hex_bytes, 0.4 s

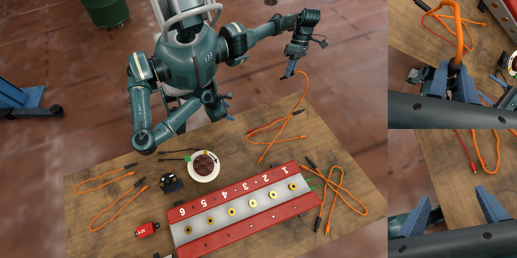R 125 784 461, 63 77 5, 17 -7 -98, 70. L 375 643 563, -12 85 -51, -71 -43 -56, 15. Base. Camera 1711, -6 90 43, 100 7 0

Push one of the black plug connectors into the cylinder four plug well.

8008008008008008005D07357A65AD7C8921B48FF0800800800
